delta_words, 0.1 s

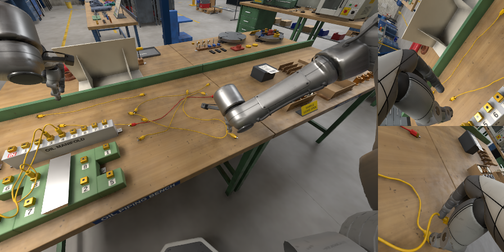R 190 475 459, 15 98 -8, 47 0 88, 16, tips 15 28 134, 16 74 135, 7 47 80, -11 43 71. L -435 283 429, -29 95 -11, 33 -1 -94, 16, tips 15 -28 134, 16 -73 135, 7 -47 80, -11 -43 71. Base. Head -9 46. Camera 536, 0 72 69, 100 0 0

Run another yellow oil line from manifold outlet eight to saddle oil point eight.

R up 4 away 1 tipaway 0 close 1t500500500i500499500m500500500r500500500 L right 0 close 1t500500500i500500500m500500500r500500499 B500500500
